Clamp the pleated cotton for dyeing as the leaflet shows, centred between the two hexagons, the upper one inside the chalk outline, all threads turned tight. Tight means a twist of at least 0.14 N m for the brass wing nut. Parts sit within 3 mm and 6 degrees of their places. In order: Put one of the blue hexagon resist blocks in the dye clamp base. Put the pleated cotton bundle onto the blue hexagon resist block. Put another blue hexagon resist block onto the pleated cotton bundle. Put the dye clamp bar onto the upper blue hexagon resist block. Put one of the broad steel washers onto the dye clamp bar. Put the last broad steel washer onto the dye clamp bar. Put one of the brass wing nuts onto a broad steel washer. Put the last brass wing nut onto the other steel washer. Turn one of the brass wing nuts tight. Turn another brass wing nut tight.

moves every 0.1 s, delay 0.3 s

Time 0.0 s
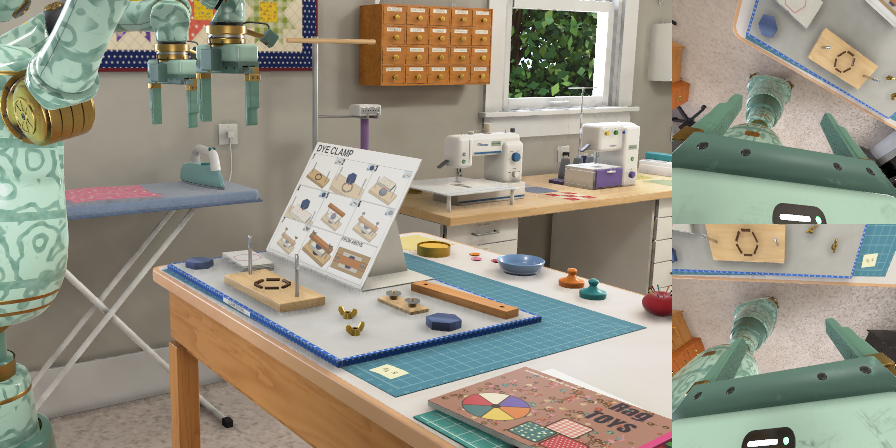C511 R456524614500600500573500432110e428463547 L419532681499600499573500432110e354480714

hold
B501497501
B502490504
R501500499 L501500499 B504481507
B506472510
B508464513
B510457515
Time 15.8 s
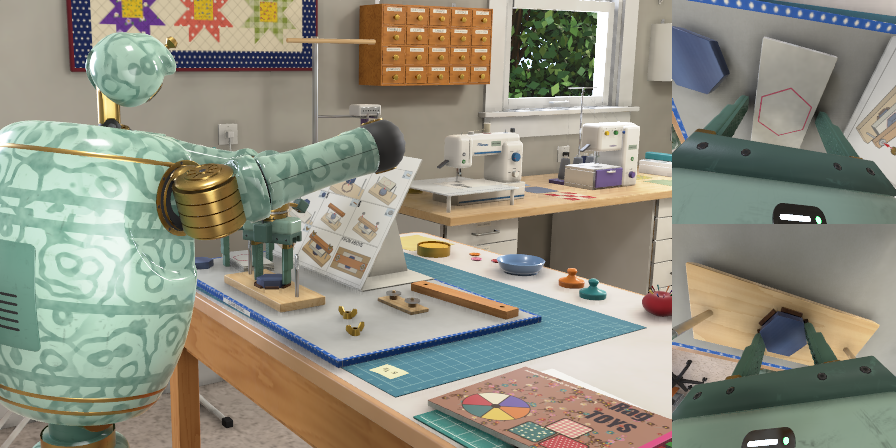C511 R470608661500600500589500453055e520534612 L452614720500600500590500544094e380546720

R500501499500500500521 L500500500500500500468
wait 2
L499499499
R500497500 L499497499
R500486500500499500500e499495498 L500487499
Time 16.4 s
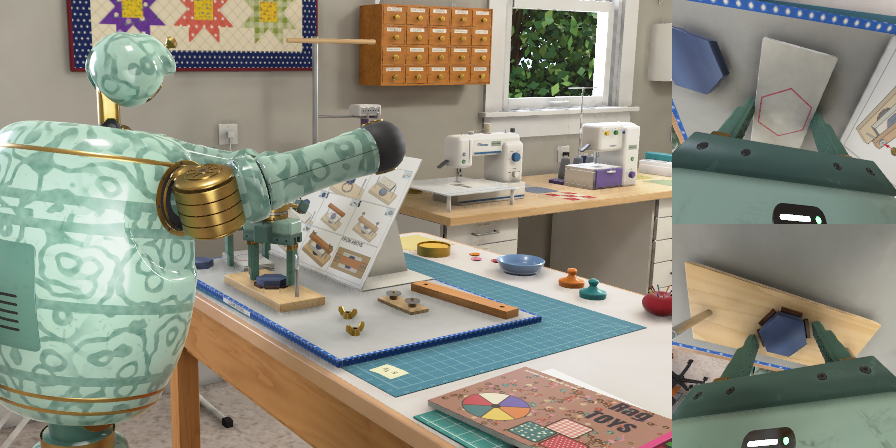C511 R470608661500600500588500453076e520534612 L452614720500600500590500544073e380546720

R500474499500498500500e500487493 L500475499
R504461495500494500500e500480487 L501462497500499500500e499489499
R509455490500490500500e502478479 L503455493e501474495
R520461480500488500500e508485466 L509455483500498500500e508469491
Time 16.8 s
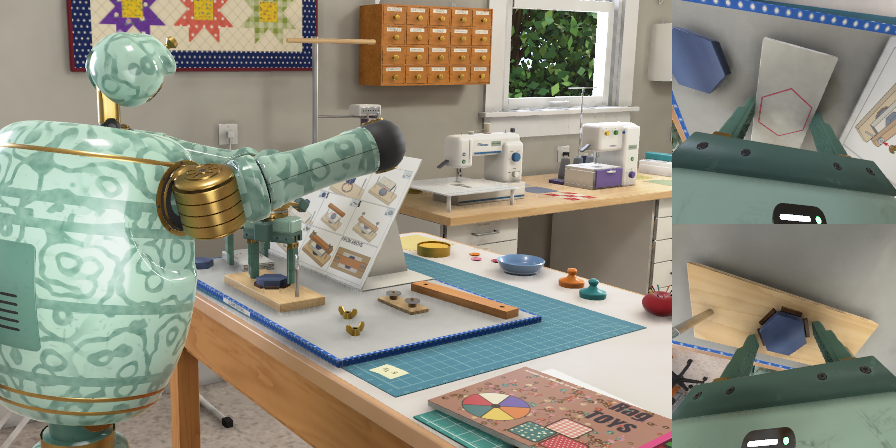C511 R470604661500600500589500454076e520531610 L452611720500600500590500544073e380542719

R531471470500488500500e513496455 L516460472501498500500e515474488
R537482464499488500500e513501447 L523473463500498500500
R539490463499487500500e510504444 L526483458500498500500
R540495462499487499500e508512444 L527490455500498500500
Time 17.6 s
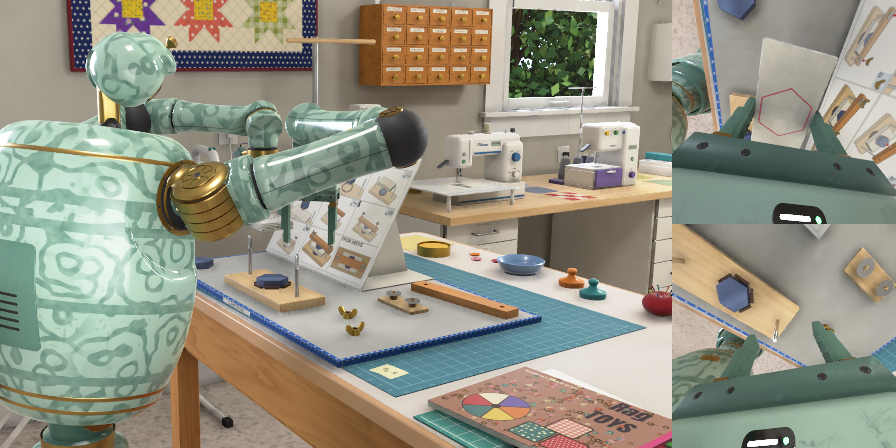C511 R493583639500600501599500486076e527531571 L465586696500600500588500548073e396529708

R515514485499493499500 L526512457
R507510494 L520523466500498499500
R502503498500499499500 L515532476
L508532488499499500500
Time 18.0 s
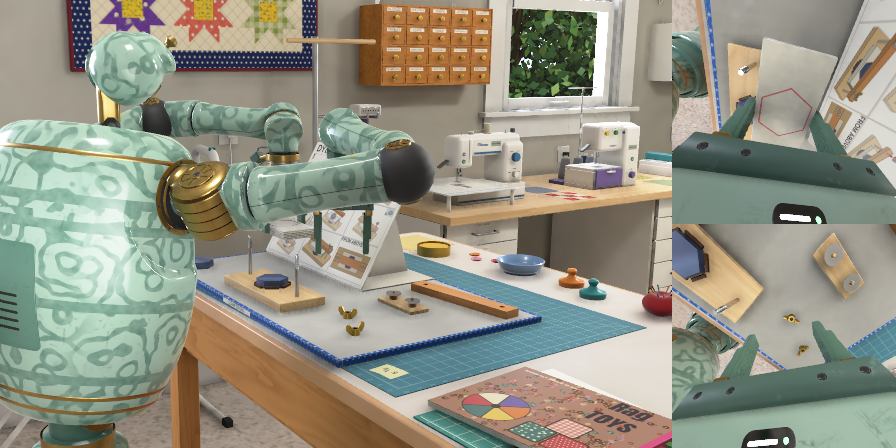C511 R507587627499600500600501502076e526540556 L477588676500600501586500551073e409532696

L502526496
R499500500 L500515500500499499500
hold
hold
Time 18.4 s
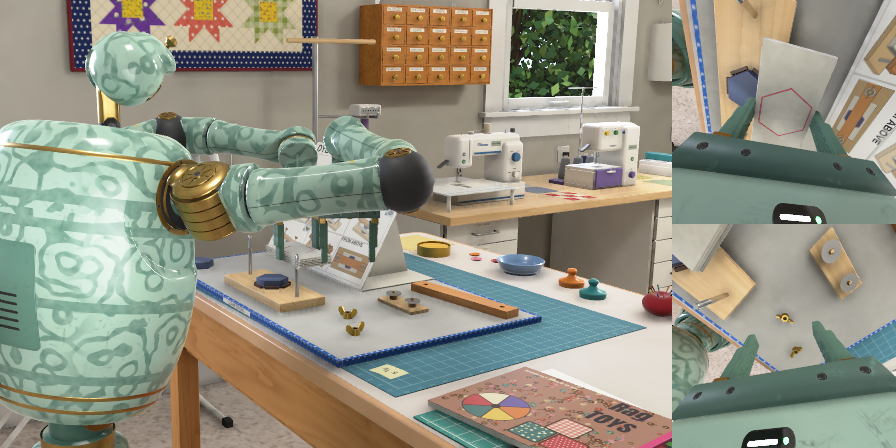C511 R508588626500600500600500504076e526541555 L483600668499600500585500553073e415540692

hold
L489500493
L479500487500501500500
L473500484
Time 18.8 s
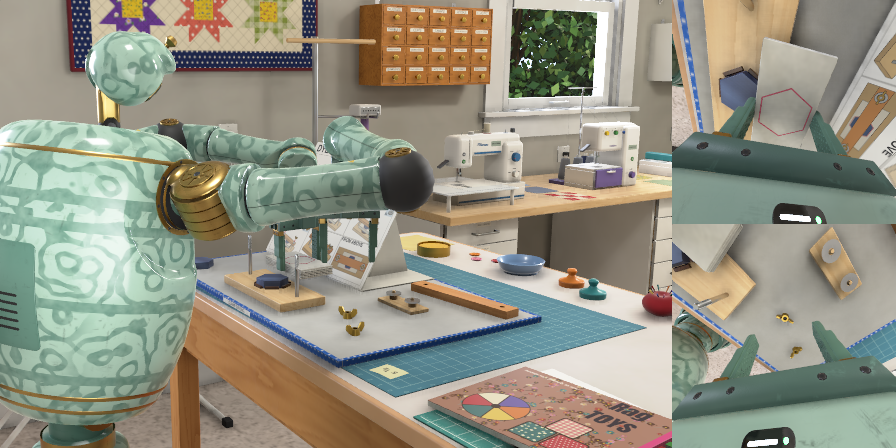C511 R508589626500600500600500504076e526541556 L483603667500600500585500553073e415540692

L473501483
L481504487
L489506492
L495505497
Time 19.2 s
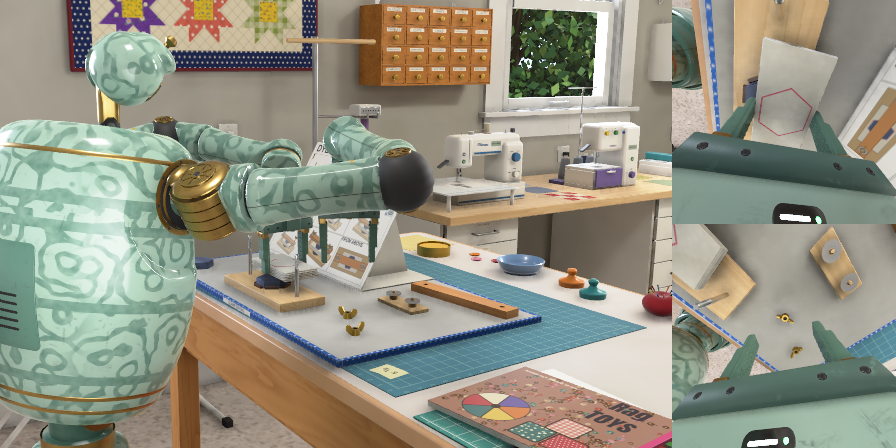C511 R508589626500600500600500504076e526541556 L473603661501600501585499552073e410539698

hold
hold
L499500500500500500521
hold
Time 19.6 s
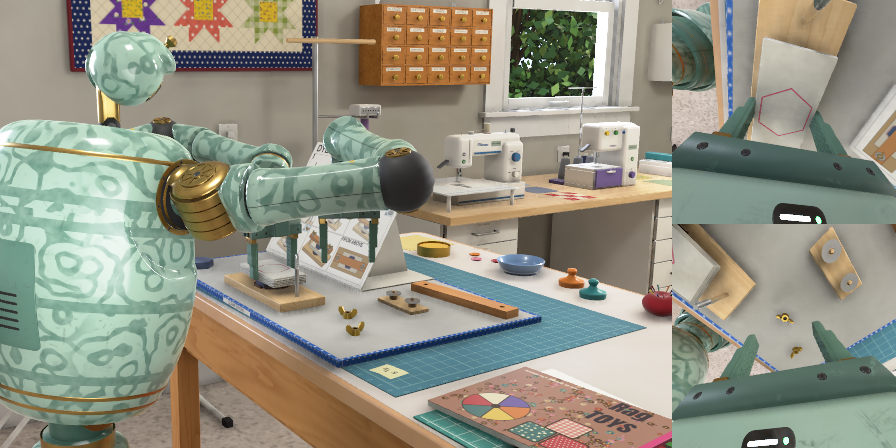C511 R508589626500600500600500504076e526541556 L470605659500600500585500552073e409540699

hold
L500500500
L499494501
L497483503500499500500
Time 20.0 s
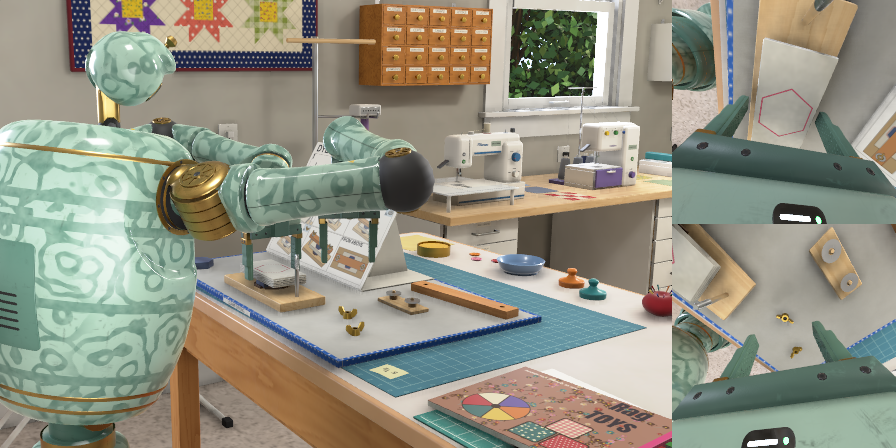C511 R508589626500600500600500504076e526541556 L470605659500600500585500552094e409540699

L491478510500494500500
L484484518500488500500e482494516
L479490525500484500500e478499520
L477495528500482500500
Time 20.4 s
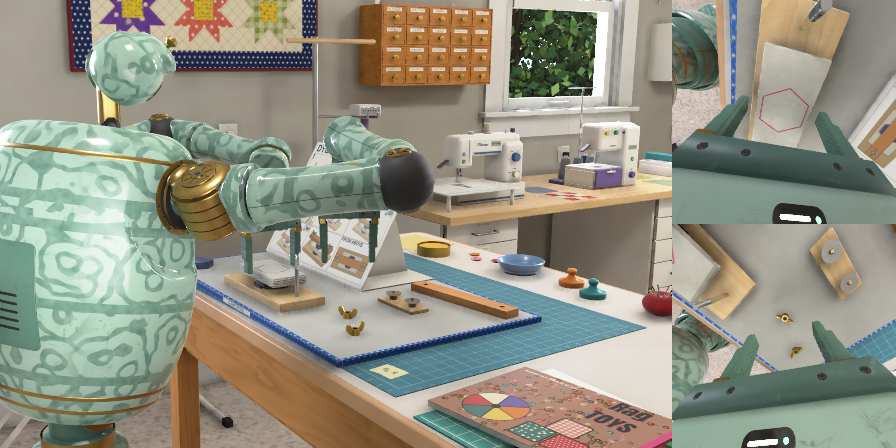C511 R508589626500600500600500504076e526541556 L468600662500600500583500556094e407537700

L477496528500481500500
L477498527500482500500
L477498528500482500500
L477499528500482501500
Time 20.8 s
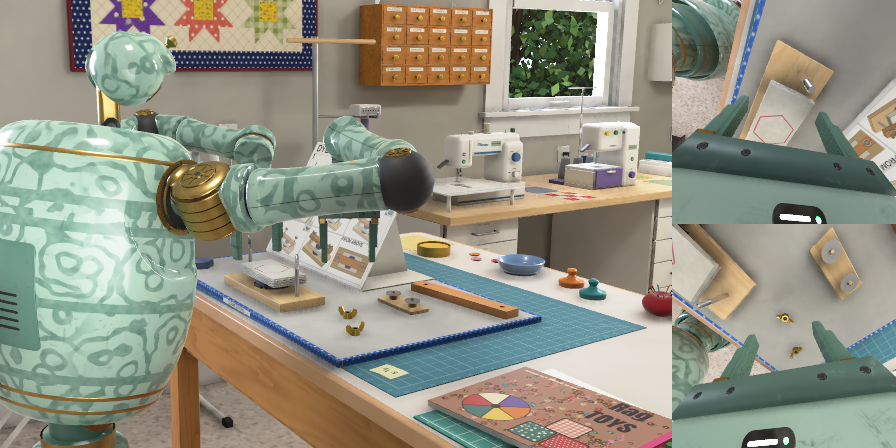C511 R508589626500600500600500504076e526541556 L459597673501600500566499575094e396537710

L477499528500482501500
L477499528500482500500
L477500528500482500500
L477500528500482500500
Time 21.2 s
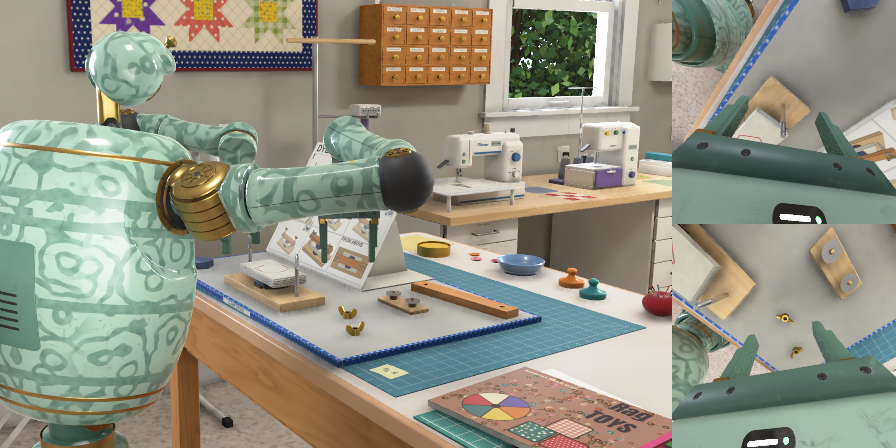C511 R508589626500600500600500504076e526541556 L449596686500600500543500590094e384537717

L477500527500482501500
L477500527500482501500
L477501528500482500500
L477502528500482500500
